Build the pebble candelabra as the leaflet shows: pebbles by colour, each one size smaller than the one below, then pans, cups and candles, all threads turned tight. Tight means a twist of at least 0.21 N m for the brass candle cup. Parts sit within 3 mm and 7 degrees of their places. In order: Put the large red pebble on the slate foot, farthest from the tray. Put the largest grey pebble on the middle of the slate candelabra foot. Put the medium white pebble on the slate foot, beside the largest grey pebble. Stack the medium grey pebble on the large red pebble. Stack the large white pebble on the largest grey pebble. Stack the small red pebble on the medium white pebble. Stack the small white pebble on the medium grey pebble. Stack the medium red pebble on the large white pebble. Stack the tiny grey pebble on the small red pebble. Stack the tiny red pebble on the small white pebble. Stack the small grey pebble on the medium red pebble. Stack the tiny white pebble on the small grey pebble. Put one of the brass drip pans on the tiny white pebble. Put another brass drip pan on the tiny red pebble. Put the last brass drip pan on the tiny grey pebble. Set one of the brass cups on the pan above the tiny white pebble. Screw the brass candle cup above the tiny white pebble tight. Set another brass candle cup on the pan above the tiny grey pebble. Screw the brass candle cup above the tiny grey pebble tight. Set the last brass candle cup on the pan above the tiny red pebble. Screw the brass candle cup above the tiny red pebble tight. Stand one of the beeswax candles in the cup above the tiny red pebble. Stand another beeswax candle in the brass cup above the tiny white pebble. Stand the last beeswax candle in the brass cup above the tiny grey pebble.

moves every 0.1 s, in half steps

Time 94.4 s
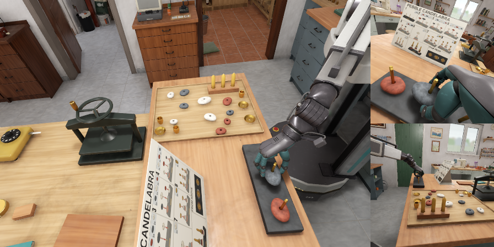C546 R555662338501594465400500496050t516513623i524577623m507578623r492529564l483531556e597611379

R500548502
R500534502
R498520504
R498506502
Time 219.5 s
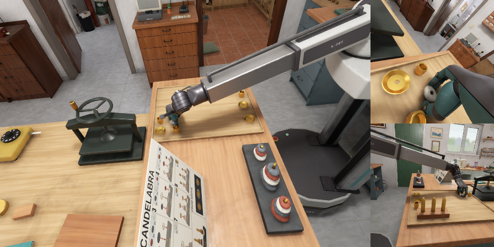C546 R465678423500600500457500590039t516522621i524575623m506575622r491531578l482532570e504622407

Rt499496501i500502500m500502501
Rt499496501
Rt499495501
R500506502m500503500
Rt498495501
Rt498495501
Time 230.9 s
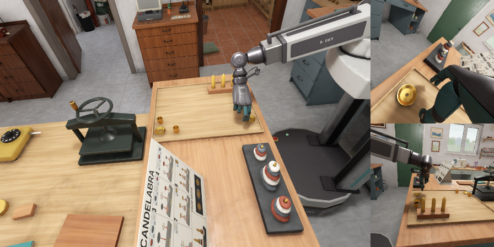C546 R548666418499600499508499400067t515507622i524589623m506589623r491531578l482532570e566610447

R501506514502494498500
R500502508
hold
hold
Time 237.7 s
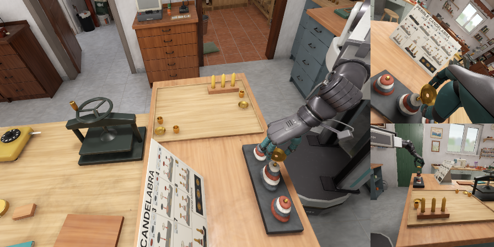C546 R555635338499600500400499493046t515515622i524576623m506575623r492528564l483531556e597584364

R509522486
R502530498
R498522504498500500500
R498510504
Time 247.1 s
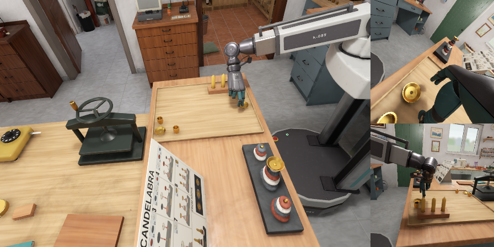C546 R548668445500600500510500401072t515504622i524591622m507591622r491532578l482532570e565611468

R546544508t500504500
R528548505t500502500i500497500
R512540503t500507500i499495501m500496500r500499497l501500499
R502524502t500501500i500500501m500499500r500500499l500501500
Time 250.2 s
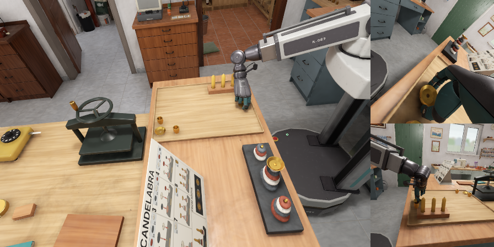C546 R556677446500600500510500401046t515514622i524575623m506575623r492531575l483531567e572619469

R496458492500502500500i499488498m500486497r500499496l502500496
R488452461500512500500r500499496l501499496
R481456429500522500500i499489499r500499496l501499496
R476460411500526500500i499490499r500499496l500499496
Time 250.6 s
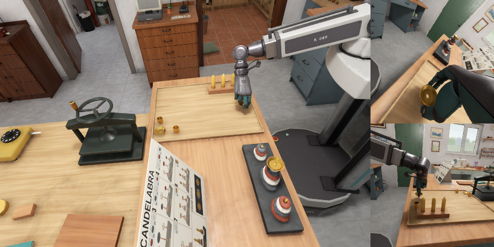C546 R553668438500600501502501400045t515513622i524574623m506574623r492529571l483530562e573611462

R474464405498528500500r500499496
R474464405498528500500r500499496
R474464405498528500500r500500496l501501498
R474464403498528502500
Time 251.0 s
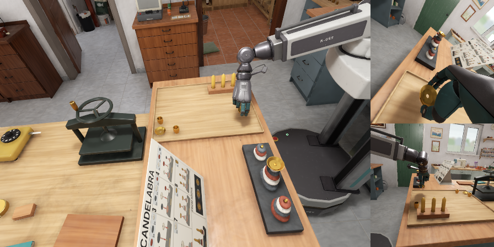C546 R548660415501600501479501402045t515513622i524574623m506574623r492529566l483530558e573605446

R474466403498528502500
R474466405498528502500r500500497
R474464403498530502500
R476464403498530502500
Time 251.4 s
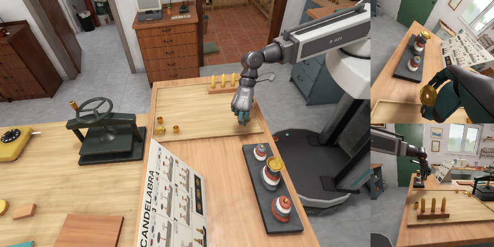C546 R543652394500600501459501409045t515513622i524574623m506574623r492529565l484531556e574599429

R478466403498530502500
R482466401498532502500
R488468399498532500500
R494468400498534500500
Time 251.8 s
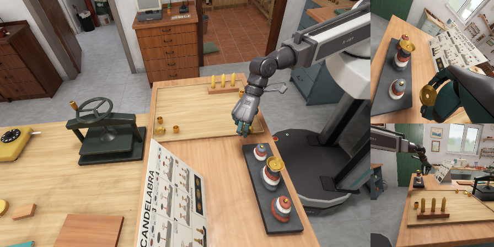C546 R540646372501600501440502420045t515513622i524574623m506574623r492529564l484531556e575593410

R498470400498536502500
R506472400498536502500
R512474400498536502500
R518478403498538502500
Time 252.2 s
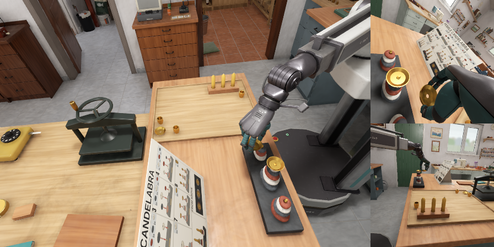C546 R542640351500600501420501440045t515513622i524574623m506574623r492529564l484531556e580589388

R522480407498538500500
R528482411498536500500
R532484415498536500500
R532484415498538500500
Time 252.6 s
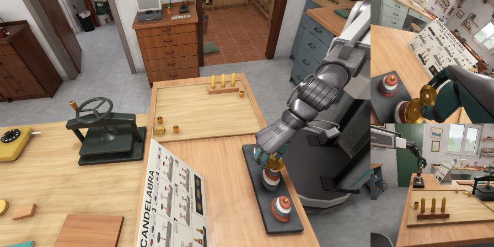C546 R547637334500600500408500460045t515513622i524574623m506574623r492529564l484531556e588586367

R532484413500538500500
R532486415500536500500
R532492419500536500500
R525520435500528500500
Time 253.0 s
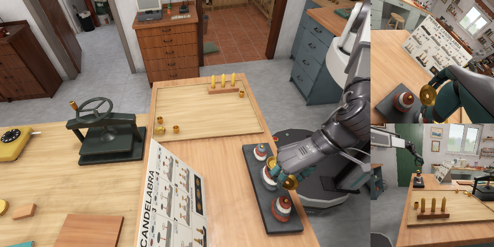C546 R555635314500600500401500490045t515513622i524574623m506574623r492529564l484531556e595584344

R516548455498520500500
R507554478
R502544496
R500528502
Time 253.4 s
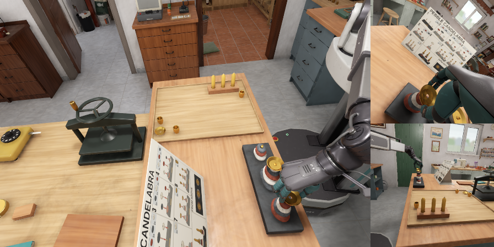C546 R557645309500600500400500496045t515513622i524574623m506574623r492529564l484531556e597592336

R500516504
hold
R498500502t500519496l500500501
hold
hold
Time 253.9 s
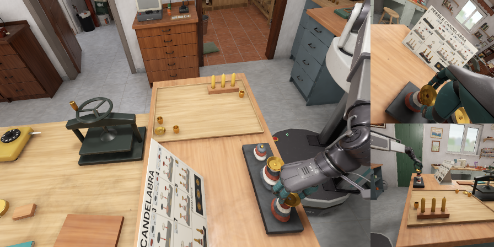C546 R557647309500600500400500496045t515513622i524574623m506574623r492529564l483531556e597594336

hold
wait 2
R494502502
R492506504
R492510504
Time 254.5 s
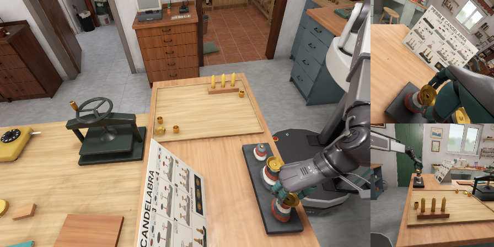C546 R556647309500600500400500496045t515513622i524574623m506574623r492529564l483531557e597595336

R496510502
R498508502
R498504504
R496502504
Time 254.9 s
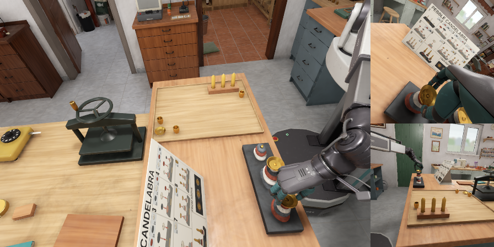C546 R556649309500600500400500496045t515513622i524574623m506574623r492529564l483531557e596596336

hold
hold
R498498500
R500498500
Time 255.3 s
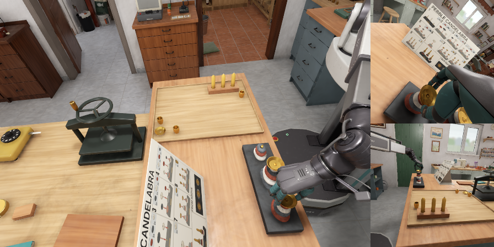C546 R555649309500600500400500496045t514513622i524574623m506574623r492529564l483531557e596597336

R502498500
R502498504
R502498506
R498500506
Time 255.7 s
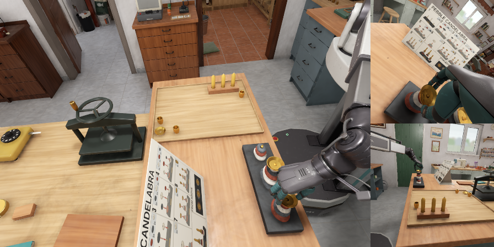C546 R556649310500600500400500496045t514514622i524574623m506574624r492529564l483531557e597597336

R496500506
R496500504
R498498500
hold
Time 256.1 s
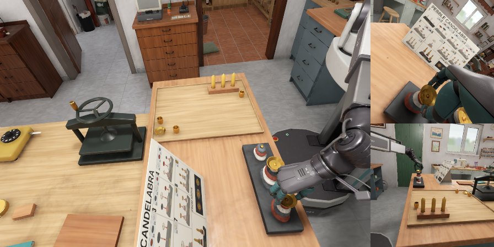C546 R556649310500600500400500496045t514514622i524574623m506574623r492529564l483531557e596597336

hold
hold
R498502502
R498504502
hold
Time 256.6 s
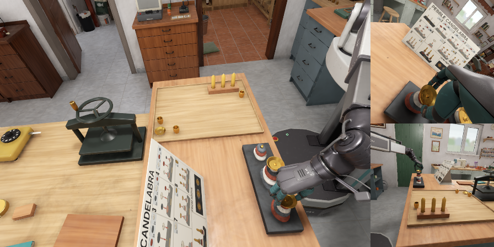C546 R555650309500600500400500496045t514514622i524574623m506574623r492529564l483531557e596597336

hold
hold
R500504502
R500508502
R498506502
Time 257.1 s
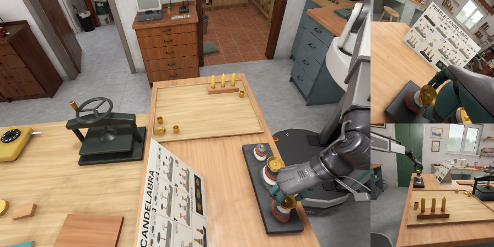C546 R556651309500600500400500496045t514514622i524574623m506574623r492529564l483531557e596598336

hold
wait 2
Rt500510498i499495499m500493498r500500499
Rt501500500i500501500m500501500r500500501l501500500
Rt500499500r499500500l500500499
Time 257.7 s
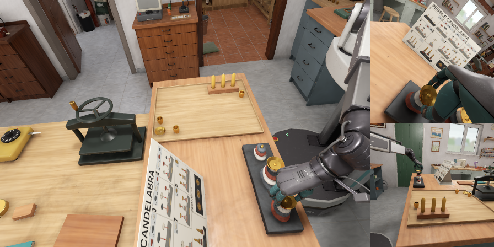C546 R556651309500600500400500496047t515513622i524575623m507575624r492529564l483531557e596598336

Rr500500499l499500500
Rt499499500i500501500m500501500r500500499l500500501
Rt500499500l500500501
Rt500495500i500505500m500505500r500500501
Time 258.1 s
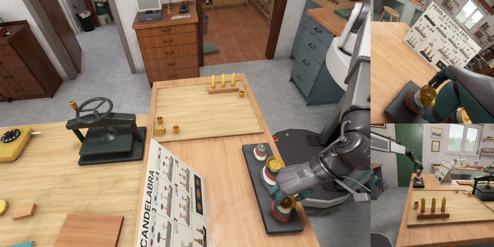C546 R556651309500600500400500496050t515511623i525577623m507577624r492528564l482531557e596598336

Rt500493499i500509500m500510499r500501506l501499505
Rt500492499i499511499m500512499l500501509
Rt500492499i499511499m500511499l500501506
Rt500496500r499502507l499502506
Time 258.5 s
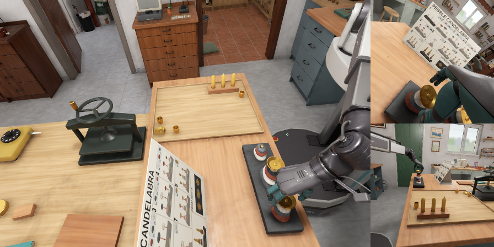C546 R555651309500600500400500496072t515502622i524588623m507589623r492529570l482531563e596598336

Rt500499500r499502507l500501506
Rt500502500
R498498502l500501504
R498496502
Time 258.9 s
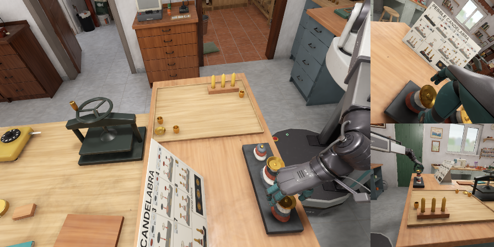C546 R555651309500600500400500496075t515502622i524592622m507592623r492531578l482532569e596598336

hold
R500486504
R498466504
R483452515
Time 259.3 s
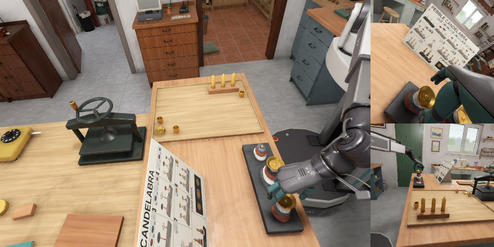C546 R555648310500600500400500496075t515502622i524592622m507592623r491532578l482532570e596595336

R460454534500498500500
R440460553500496500500
R429468563500494500500
R423476567500492500500
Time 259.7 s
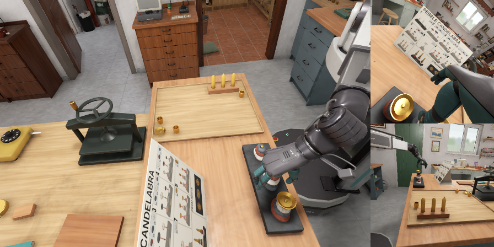C546 R544639319500600500400500493075t515502622i524592622m507592623r491532578l482532570e587588345

R423484567500492500500
R423492569500494500500
R421498571500494500500
R423508569500494500500
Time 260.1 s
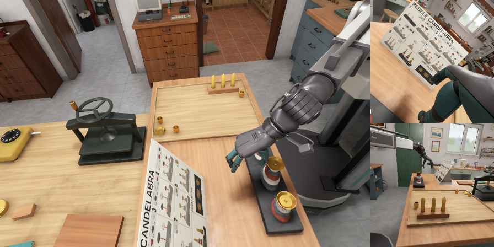C546 R528637333501600500401501487075t515502622i524592622m507592623r491532578l482532570e573586358

R423518569500494502500
R425526565500494502500
R427530565500494500500
R433528559500494500500
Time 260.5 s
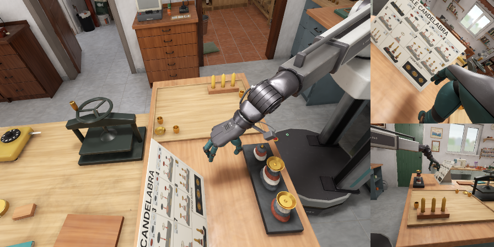C546 R512642347501600500402501483075t515502622i524592622m507592623r491532578l482532570e559591370

R446524550500494502500
R465516532
R483506517
hold
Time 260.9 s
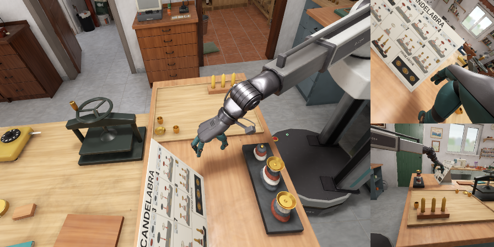C546 R504646354500600500402500480075t515502622i524592622m507592623r491532578l482532570e551594377

hold
hold
hold
hold
B504492500
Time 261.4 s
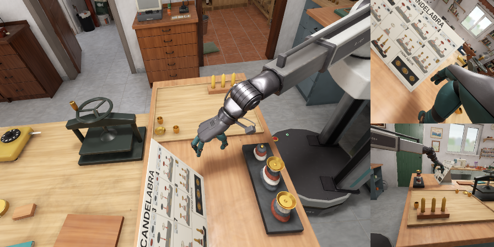C546 R504646354500600500402500480075t515502622i524592622m507592623r491532578l482532570e552594377

B511478501
B517465501
B519461501
B517464501
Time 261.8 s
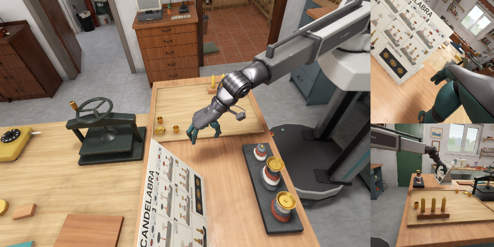C546 R500646368500600500402500480075t515502622i524592622m507592623r491532578l482532570e548594391

B511476501
hold
hold
hold
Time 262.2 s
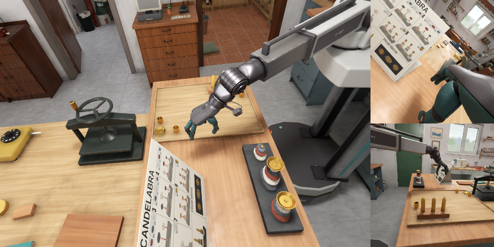C546 R499646372500600500402500480075t515502622i524592622m507592623r491532578l482532570e546594396

hold
hold
R483504517500498500500
R466512530
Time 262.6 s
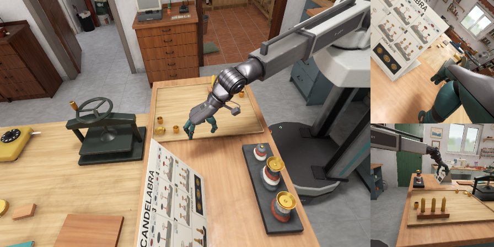C546 R497647375500600500402500479075t515502622i524592622m507592623r491532578l482532570e545594397

R450520546500496500500
R437524557500494500500
R429528565500494500500
R427528567498494500500
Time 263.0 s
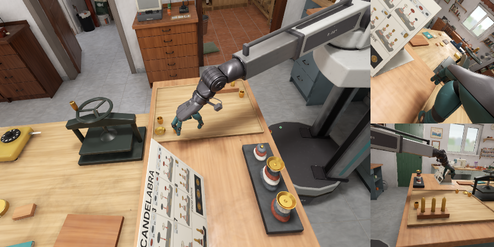C546 R483652386500600500403500475075t515502622i524592622m507592623r491532578l482532570e533598406

R427528567498494500500
R427528567500494500500
R429528565500494502500
R429528565500494502500
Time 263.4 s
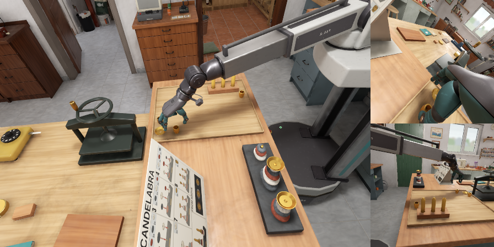C546 R468658400500600499405500470075t515502622i524592622m507592623r491532578l482532570e518604419

R429526567500494500500
R429526565500494500500
R433526561500496502500
R439524555500496502500
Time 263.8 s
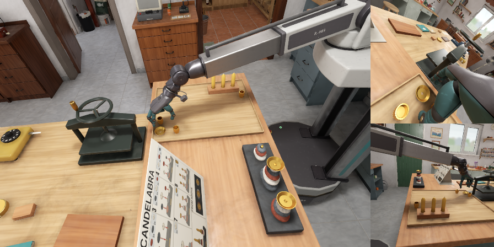C546 R453664413500600500406500466075t515502622i524592622m507592623r491532578l482532570e503609431

R454518544500496500500
R468512530
R483506519
R492502510
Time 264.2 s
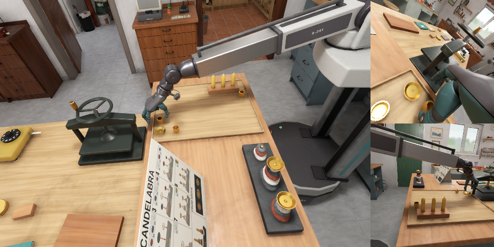C546 R447667418501600500406500465075t515502622i524592622m507592623r491532578l482532570e496612437

R496500506
hold
R500498502500498500500
R500498500
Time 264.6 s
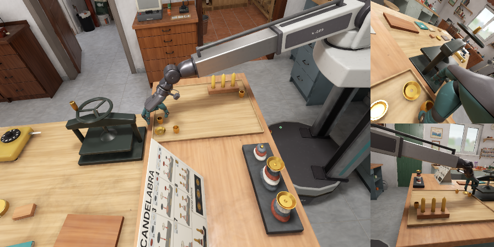C546 R447667419500600500407500464075t515502622i524592622m507592623r491532578l482532570e495612438

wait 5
R502500502
hold
hold
hold
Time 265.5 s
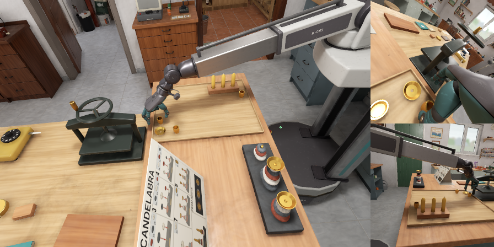C546 R447667419500600500407500464075t515502622i524592622m507592623r491532578l482532570e495612438

R522508491t500503500i500494501m500496500
R545520480t500504500m500494500
R555530477t500504500
R551536478t500504500i500499500
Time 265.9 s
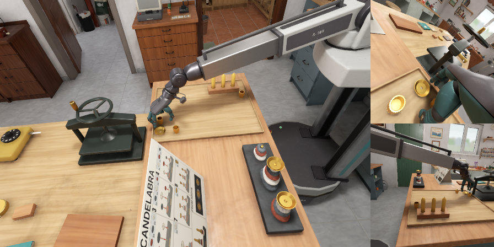C546 R454670415500600500407500464066t515506622i524587623m507587623r491532578l482532570e502615435

R533538488500500500500t500504500i500498500m500498500l501500500
R512530495t500499500i500501500m500500501l500500501
R502518500t500499500i500501500
Rt500500501m500501500l500500501
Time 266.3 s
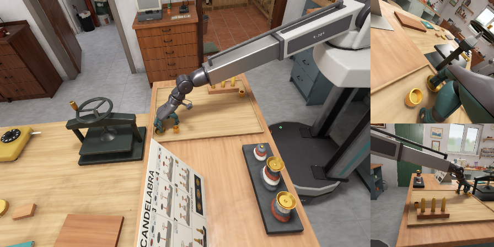C546 R459677413500600500407500464064t515507622i524587623m507586623r491532578l481532570e507621433

R506500506
R514498509t500501500
R520498509
R520498509
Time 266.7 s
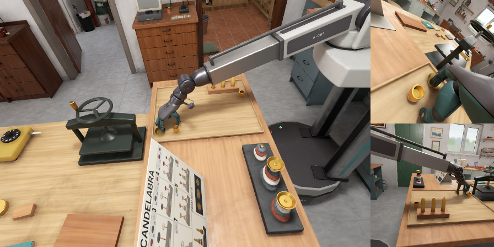C546 R461677414500600500407500464063t515508622i524587623m507587623r491532578l481532571e509621434

R520500509
R520500509
R520500509
R518500509i500499500
